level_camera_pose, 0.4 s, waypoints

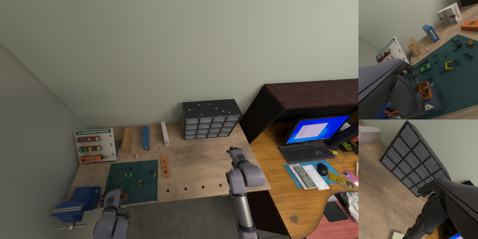R 309 696 240, 21 97 10, -7 -9 99, 96, tips 15 -12 123, 26 105 124, 5 106 125, -16 106 122, -40 102 103. L -351 856 80, -11 99 13, 27 15 -95, 7, tips 15 -30 108, 22 -60 109, 5 -45 63, -12 -43 56, -28 -40 51. Base. Camera 1804, 0 79 62, 100 0 0
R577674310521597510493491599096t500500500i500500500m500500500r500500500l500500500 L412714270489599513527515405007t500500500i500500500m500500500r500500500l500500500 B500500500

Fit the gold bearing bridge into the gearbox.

L412714270489599513527515405004t499500500i500501500
